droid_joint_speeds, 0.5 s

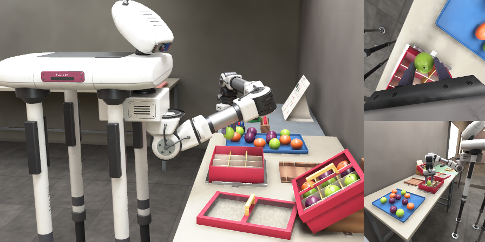R joints -11 110 -83 102 -69 92 -19, 444 441 984, 1 1 -100, 72 70 1, 47. Torso joints 572. Base. Camera 493 -1426 1481, -13 96 -24, 99 13 -1

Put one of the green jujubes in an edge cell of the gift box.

[0.53, -0.02, 0.22, 0.68, 0.09, -0.08, 0.21, 0.59, 0.000, 0.000, 0.000, 0.000]
